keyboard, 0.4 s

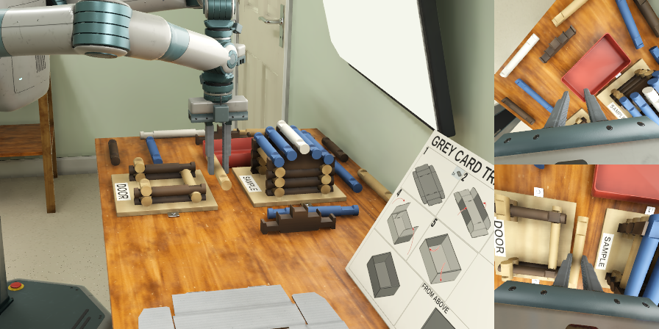R -56 558 1567, 1 100 0, 97 -1 22, 23. L -66 475 1804, 0 100 0, 93 0 -38, 37. Base. Camera 620, 1 33 94, 100 -2 0

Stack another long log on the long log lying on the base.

R> a49 r7 w2 x23 L> d61 r18 w63 q19
